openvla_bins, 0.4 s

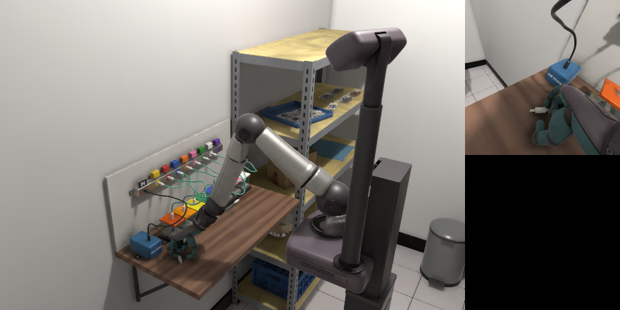R -186 386 1560, -5 100 8, -99 -6 14, 18, tips 17 24 106, 17 70 108, 7 44 74, -10 40 66, -21 40 60. Base. Camera 1854, 0 -91 -41

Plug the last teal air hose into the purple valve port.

126 133 130 130 118 123 0 129 142 122 131 112 120 128 128 126 128 128 126 128 128 125 128 128 128
